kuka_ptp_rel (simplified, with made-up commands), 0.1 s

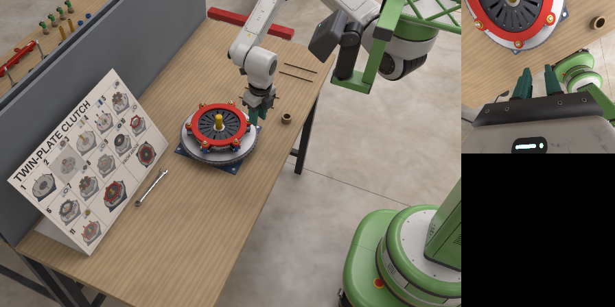R joints 29 110 -110 117 -80 64 106, 669 162 209, 1 0 -100, -39 -92 0, 28. Torso joints 497. Base. Camera 345 1072 1250, 26 -56 -79, -91 -42 0

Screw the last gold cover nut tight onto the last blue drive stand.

PTP_REL {A1 1.19, A2 -0.87, A3 2.10, A4 1.51, A5 -0.46, A6 1.92, A7 1.05}
